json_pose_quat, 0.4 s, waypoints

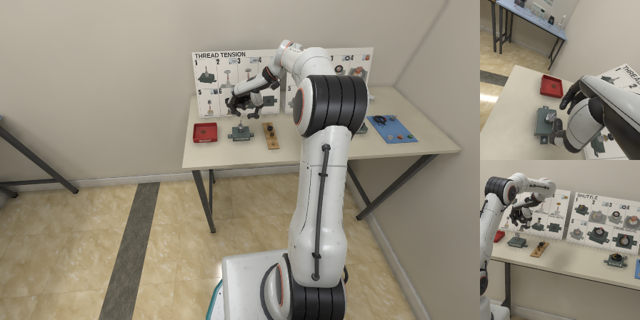R 699 48 109, -7 6 -100, 42 91 2, 13, tips 25 42 155, 25 91 157, 9 62 105, -14 58 93, -31 56 83. Camera 19 148 642, 64 -8 -77, -12 -99 0
{"arm": {"position": [0.699, 0.048, 0.109], "rotation": [0.042, -0.215, -0.976, -0.020], "gripper": 0.013, "thumb": [0.025, 0.042, 0.155], "index": [0.025, 0.091, 0.157], "middle": [0.009, 0.062, 0.105], "ring": [-0.014, 0.058, 0.093], "little": [-0.031, 0.056, 0.083]}}

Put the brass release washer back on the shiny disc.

{"arm": {"position": [0.680, -0.030, 0.089], "rotation": [0.045, -0.216, -0.975, -0.022], "little": [-0.031, 0.056, 0.084]}}
